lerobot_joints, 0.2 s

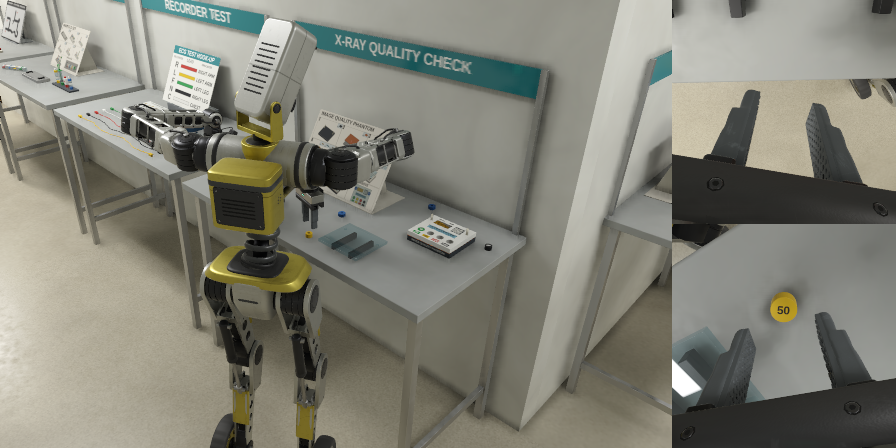R joints 86 25 -109 127 -105 76 148, 278 -56 59, 0 0 -100, 69 72 0, 48. L joints 100 66 -111 98 -87 78 -12, 440 355 115, 0 0 -100, -69 -72 0, 38. Torso joints 472. Base. Camera -1293 -584 984, 84 23 -49, 27 -96 0
{"right_j1.pos": 86.5, "right_j2.pos": 25.1, "right_j3.pos": -108.6, "right_j4.pos": 126.8, "right_j5.pos": -105.1, "right_j6.pos": 76.0, "right_j7.pos": 147.9, "right_grip.pos": 44, "left_j1.pos": 100.4, "left_j2.pos": 65.5, "left_j3.pos": -111.3, "left_j4.pos": 98.0, "left_j5.pos": -87.2, "left_j6.pos": 77.7, "left_j7.pos": -12.4, "left_grip.pos": 34, "t1.pos": 471.8, "forward.pos": 0.0, "left.pos": 0.0, "turn_left.pos": 0.0}

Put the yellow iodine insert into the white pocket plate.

{"right_j1.pos": 83.1, "right_j2.pos": 23.8, "right_j3.pos": -111.0, "right_j4.pos": 124.8, "right_j5.pos": -109.6, "right_j6.pos": 74.4, "right_j7.pos": 148.7, "right_grip.pos": 44, "left_j1.pos": 100.4, "left_j2.pos": 65.5, "left_j3.pos": -111.3, "left_j4.pos": 98.1, "left_j5.pos": -87.2, "left_j6.pos": 77.7, "left_j7.pos": -12.3, "left_grip.pos": 34, "t1.pos": 471.9, "forward.pos": -0.2, "left.pos": 0.0, "turn_left.pos": 0.0}
